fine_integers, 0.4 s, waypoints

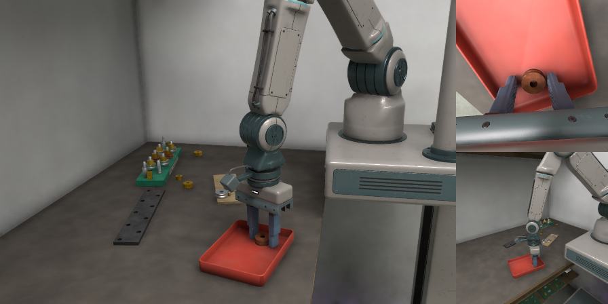R 287 324 819, 0 0 -100, 85 -52 0, 41. Base. Camera 169 1090 1252, 23 -92 -31, -97 -23 -3
28711,32413,81856,-27379,-15406,50,4114,0,0,0

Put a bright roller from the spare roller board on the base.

28777,32328,84460,-27445,-15286,47,4414,-1,0,-2
